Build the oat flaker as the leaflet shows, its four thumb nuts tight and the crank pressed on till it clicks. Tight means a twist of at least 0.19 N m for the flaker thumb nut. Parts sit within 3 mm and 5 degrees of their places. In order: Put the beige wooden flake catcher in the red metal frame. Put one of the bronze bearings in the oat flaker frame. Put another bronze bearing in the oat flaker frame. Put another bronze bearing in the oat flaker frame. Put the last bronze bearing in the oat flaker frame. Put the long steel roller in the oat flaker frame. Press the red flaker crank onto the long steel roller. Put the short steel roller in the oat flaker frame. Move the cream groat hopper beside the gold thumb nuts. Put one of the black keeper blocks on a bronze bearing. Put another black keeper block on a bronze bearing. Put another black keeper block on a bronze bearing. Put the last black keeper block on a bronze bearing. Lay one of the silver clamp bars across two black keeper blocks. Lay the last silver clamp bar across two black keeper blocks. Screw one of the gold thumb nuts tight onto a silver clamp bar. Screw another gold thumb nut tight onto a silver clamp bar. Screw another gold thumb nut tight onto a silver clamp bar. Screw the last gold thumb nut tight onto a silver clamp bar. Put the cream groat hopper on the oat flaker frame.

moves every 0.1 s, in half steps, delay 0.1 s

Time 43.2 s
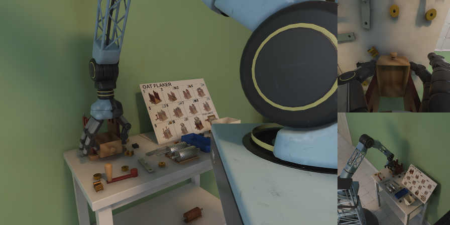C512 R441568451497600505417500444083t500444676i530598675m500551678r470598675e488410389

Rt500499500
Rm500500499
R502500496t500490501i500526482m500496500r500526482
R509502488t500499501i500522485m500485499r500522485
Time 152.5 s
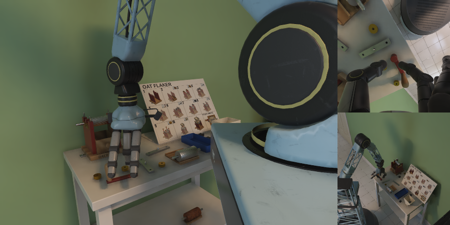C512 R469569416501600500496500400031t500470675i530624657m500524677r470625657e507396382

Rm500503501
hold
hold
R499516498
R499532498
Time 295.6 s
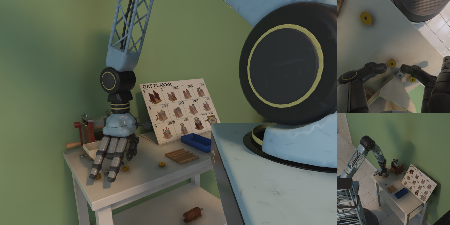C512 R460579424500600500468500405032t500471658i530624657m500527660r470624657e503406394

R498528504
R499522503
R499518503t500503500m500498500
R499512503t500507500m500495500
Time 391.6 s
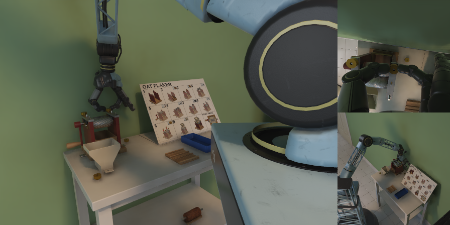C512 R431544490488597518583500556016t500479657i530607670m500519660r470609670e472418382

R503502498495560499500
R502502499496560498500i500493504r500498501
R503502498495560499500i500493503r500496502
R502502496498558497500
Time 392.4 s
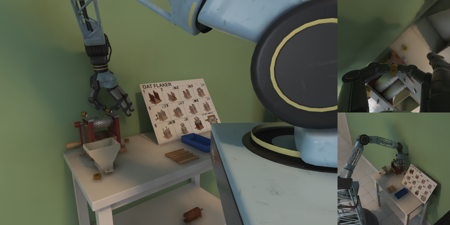C512 R432544490504598520597501476016t500479657i530594676m500518660r470602673e456429374

hold
Rr500497501
R500500500500500500500
Rr500497501
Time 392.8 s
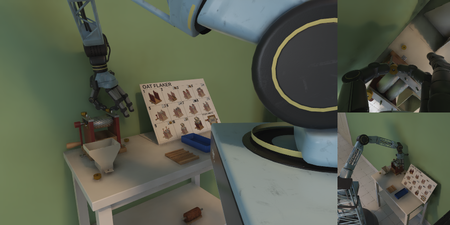C512 R432544490504598520597501474016t500479657i530594676m500518660r470597675e456429374

R499500498
hold
R500500500
hold
hold
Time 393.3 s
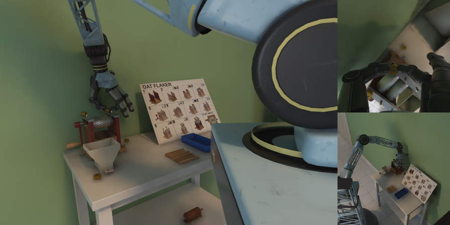C512 R432544490504598520597501474015t500479656i530594676m500518660r470596676e456429374

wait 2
Rm500476485r500499500
R497500495500496500500t500507497m500487494
R497502495499494498500t500499500m500499500r500501500
R497502495499492498500m500499500r500501500
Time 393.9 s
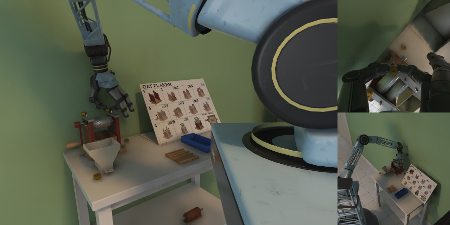C512 R432544490504598520597501476016t500479657i530594676m500518660r470595676e456429374

R497502495500486500500t500499500m500500499
R498502497500460500500m500500499
R498502497500434500500t500499500m500500499
R501502497500424500500t500495500i500504498m500504499r500503498
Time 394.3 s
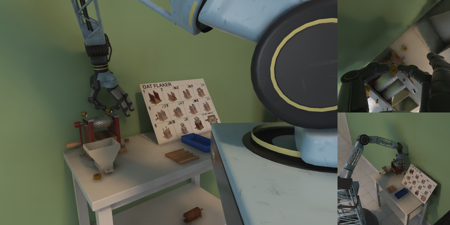C512 R431544490500598520600500498020t500477657i530595676m500520660r470596676e461425377

R499500498501422502500t500494501i500515492m500506500r500516491
R497498499501422502500t500493501i500517491m500506500r500517490
R497496499500422500500t500498501i500521487m500503501r500516490
R498498501499434498500i500516488m500500501r500514490
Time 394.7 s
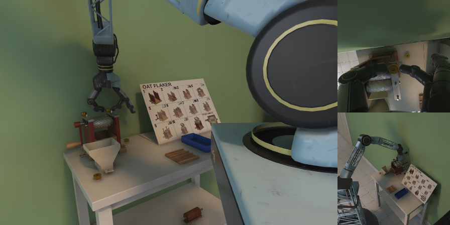C512 R431544490487598517580500560032t500471658i530612667m500526660r470612667e474417384

R500500500497460499500t500502500i500512491m500499500r500511492
R500498500498480501500t500506500i500508494m500497500r500509493
R500498500498488501500m500494499
R500500500500494500500m500495500
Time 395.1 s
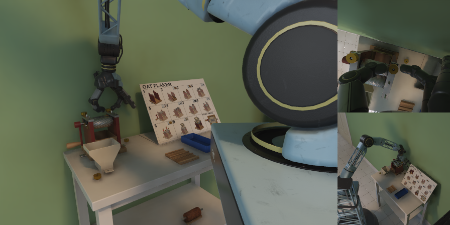C512 R431544490484598513565500576027t500474658i530625657m500524660r470623658e478417388

R500500500500498500500t500503500m500495500
R502500499t500498500m500495500
Rt500500499i500501499m500496498
Rt500507496i500498502m500486492r500496503
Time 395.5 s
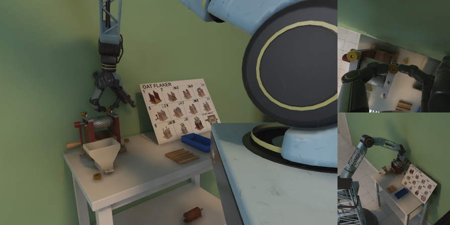C512 R431544490484598513564500577020t500476658i530623658m500519661r470624657e479417388

Rt500514492i500494505m500478486r500493506
R499500498500504500500t500516491i500491507m500476484r500493506
R499498498500518500500t500517492i500491507m500475485r500492506
R502498499500538500500i500493505r500492506
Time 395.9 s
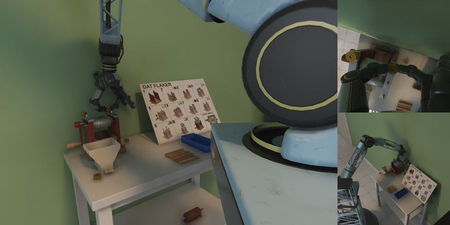C512 R431544490485598514568501573016t500478656i530612668m500517659r470617664e478417387

R502498499500552500500t500514494i500497502m500477488r500492506
R500500500499558498500t500516492m500474484r500492505
R500500500497560499500t500515492i500501499r500492505
R500502500497560499500r500494504
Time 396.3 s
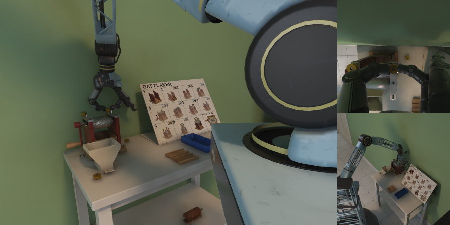C512 R431544490491598519592501539016t500479657i530605672m500518660r470606671e469419381

R500502500499558498500r500493504
R500502500499556498500
R500502500499556498500r500498501
R500502500501558497500r500498501
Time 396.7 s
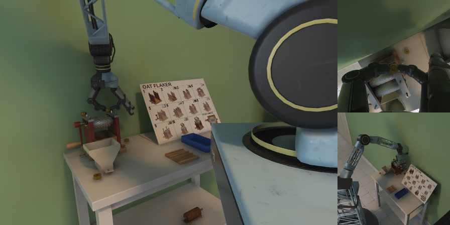C512 R431544490499598520600502496016t500479657i530603673m500518660r470600674e460425376

R500502500501548497500
hold
R500502500
hold
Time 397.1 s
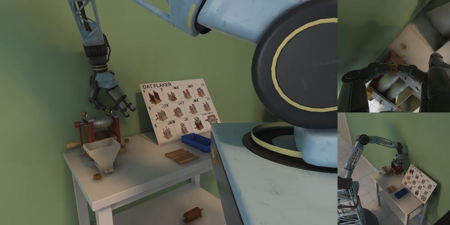C512 R432544490504598520597501475016t500479657i530603673m500518660r470599675e456429374

hold
R500502500500498500500t500508496i500503498m500484492
R499502498500494500500t500501500i500501500m500498500
R499502498500490500500t500499500m500499500
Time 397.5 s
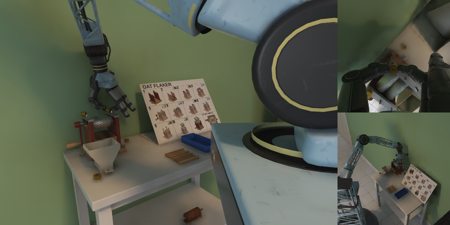C512 R432544490504598520597501477017t500478657i530602674m500519660r470599675e456429374

R500502500499482498500m500500499
R500502500500458500500t500499500m500500499
R498502501500432500500
R500498500500422500500t500495500i500501500m500504500r500503498
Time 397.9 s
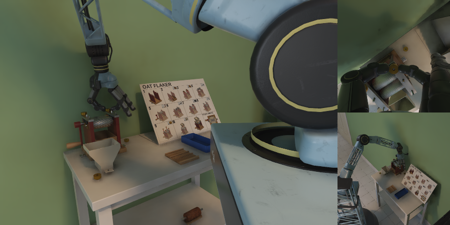C512 R431544490498598520600500508021t500476657i530604673m500521660r470599675e462424377

R498498501501420502500t500494500i500511492m500505500r500514491
R499498498501420502500t500494500i500511492m500506500r500516490
R498498501500420500500t500497501i500516488m500502501r500516489
R498498501498440501500t500501501i500515488r500513490
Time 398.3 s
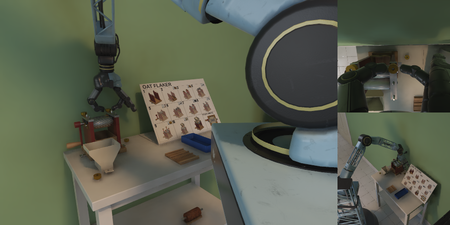C512 R431544490486598515573500568032t500471657i530614666m500526660r470616664e475417385

R498498501497468499500t500503501i500514488r500510491
R499498498498484501500t500507500i500508493m500496499r500507494
R499500498500490500500m500494499
hold
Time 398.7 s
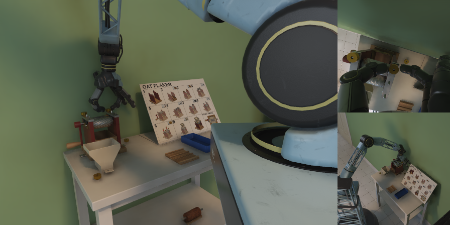C512 R431544490484598513564500576024t500476658i530621660m500523660r470625657e478417388

R500500500500498500500m500495500
Rt500498500m500499500
Rt500505496i500500499m500488494r500495504
Rt500512493i500497503m500479488r500493506
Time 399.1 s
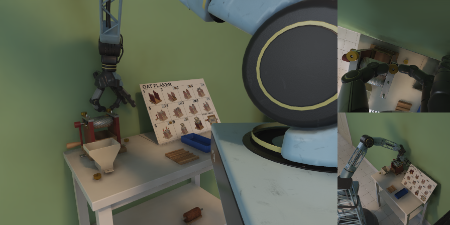C512 R431544490484598513564500577019t500477657i530621661m500519659r470623658e479417388

Rt500516491i500493506m500475484r500493506
R501500497500502500500i500492506r500492506
R501500497500504500500t500516492i500491506m500475485r500492506
R501500497500512500500i500493505r500492506
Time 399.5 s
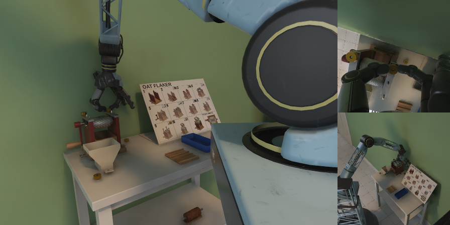C512 R431544490484598513565500576016t500478656i530612667m500518659r470615665e478417388

R502500499500534500500i500493505r500492505
R502500499499546498500i500492505r500492505
R500500500497538499500i500495503m500474484r500492505
R500500500497528499500i500499500m500473484r500492505
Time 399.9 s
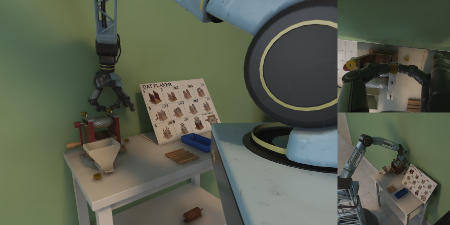C512 R431544490488598518582500557016t500479657i530604673m500519659r470605671e473418384

R500502500497522499500t500515492i500499501r500492504
R500502500497520499500i500497501
R500502500496520498500
R500502500499526498500i500500499r500497501
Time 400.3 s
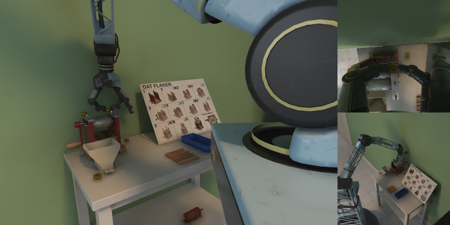C512 R431544490490598519590501544016t500479657i530601674m500519660r470597675e470419381

R500502500497540499500i500497501r500497501
R500502500497552499500i500495502
R500502500499558498500
R502502499501560497500i500495502
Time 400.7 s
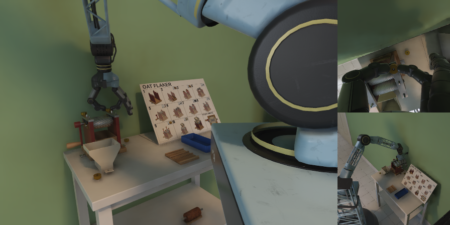C512 R431544490498598520600501504016t500479657i530597675m500518660r470595676e463423377

R502502499501560497500
R500502500501552497500
R500504500499530498500
hold
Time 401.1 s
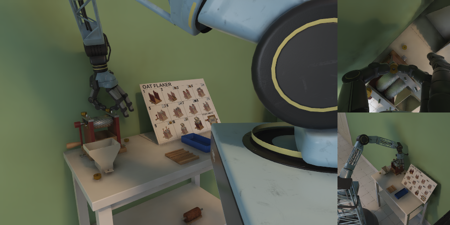C512 R431544490504598520597501476016t500479657i530595676m500519660r470594676e456429374

hold
R500500500500500500500
hold
hold
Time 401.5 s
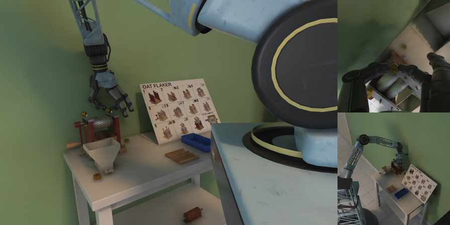C512 R431544490503598519597501476016t500479657i530595676m500519660r470594676e457428374

hold
R500502500502492499500t500511494m500479488
R500504500502482499500t500504498m500492497
R500504500501472497500t500499500m500499500
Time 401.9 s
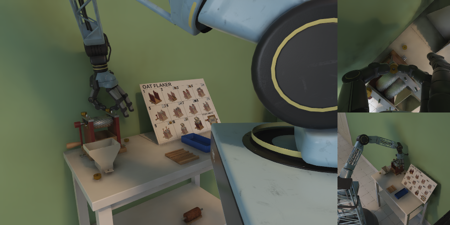C512 R431544490502598520599501486017t500479656i530595676m500519660r470594676e458427374

R500504500499462498500m500501500
R500504500500446500500t500499500
R500502500500430500500t500499500
R500502500500424500500t500497500m500502500
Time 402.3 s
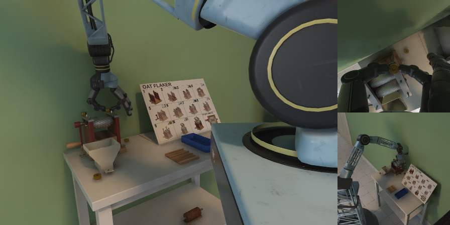C512 R431544490494598519595500530021t500477657i530595676m500521661r470594676e465422378

R500502500500422500500t500494500i500510495m500504499r500510495
R497502499498422501500t500495501i500517491r500520489
R498500501497438499500t500497501i500517491m500503500r500520489
R498498501500464500500t500502501i500522485m500500501r500522485
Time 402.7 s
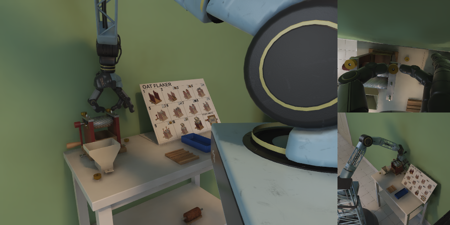C512 R431545490485598514569500572030t500472658i530611668m500525660r470614666e477417387

R497498499500484500500t500506500m500496500
R500498500498492501500t500507500m500495500
R503500501498494501500m500495500
Rm500500499
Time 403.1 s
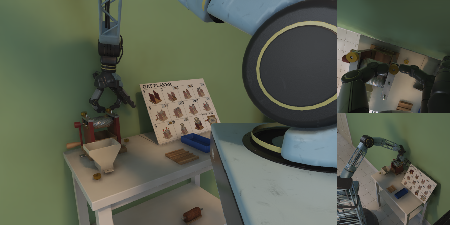C512 R431544490484598513564501577021t500477658i530624658m500521660r470624658e479417389

Rt500501498m500494497r500500499
Rt500508495i500497503m500484491r500497503
Rt500513492i500493506m500475486r500493506
R500498500500502500500t500515491i500491508m500475485r500492506
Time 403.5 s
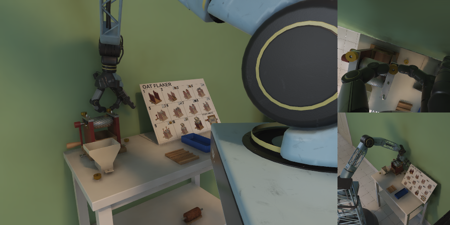C512 R431545490484598512564501577017t500478657i530620661m500518659r470619662e479417389

R499498498500506500500t500516492i500492507m500475486r500491507
R501498497500516500500i500491506r500492506
R502498499500526500500t500516492i500493505m500475486r500492505
R502498499500534500500i500494504
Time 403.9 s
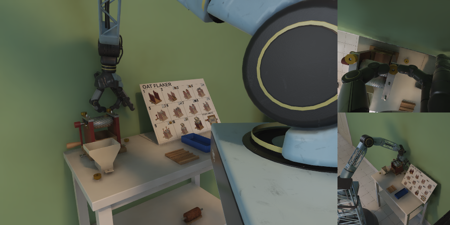C512 R431545490486598516575500567016t500479657i530610668m500518659r470608670e477417387

R500498500500536500500i500492505m500474485r500496503
R500500500497530499500i500494504r500494503
R500500500497522499500
R501500502499516498500i500497501m500474484r500501499
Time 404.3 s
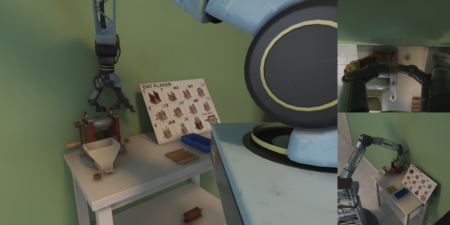C512 R431544490489598518586500551016t500479657i530604673m500519659r470599676e472418383

R501500502497514499500i500499500
R500500500497514499500
R500500500500498500500i500496502
hold
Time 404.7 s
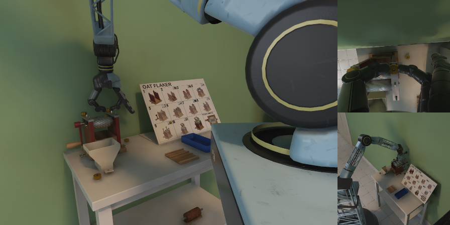C512 R431544490489597519587500549016t500479657i530601674m500519659r470603673e471418382

hold
hold
Ri500498501
Rt500512494m500479489r500504498
Rt500504498i500499500m500492497r500501499
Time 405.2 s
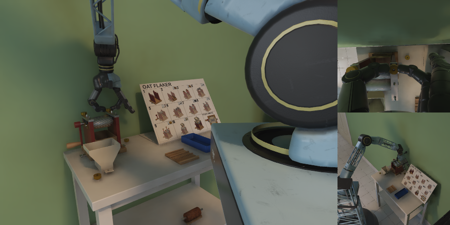C512 R431544490489598519587500550017t500479657i530598675m500519660r470604673e471418382

R502498499t500499500i500501500m500499500r500499500
Rm500500499r500499501
Rm500500499r500496502
Rt500500499m500500499r500497502
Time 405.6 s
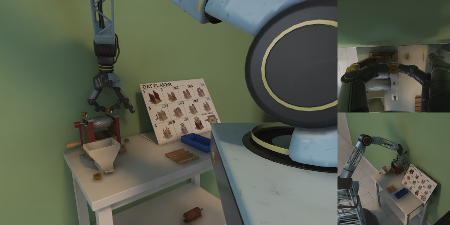C512 R431544490489598519587500549020t500477657i530599675m500520660r470604673e472418382

Rt500497500i500503498m500503500r500501500
Rt500494501i500511493m500506500r500510494
Rt500493501i500517489m500507500r500516489
Rt500496501i500519487m500504500r500511492
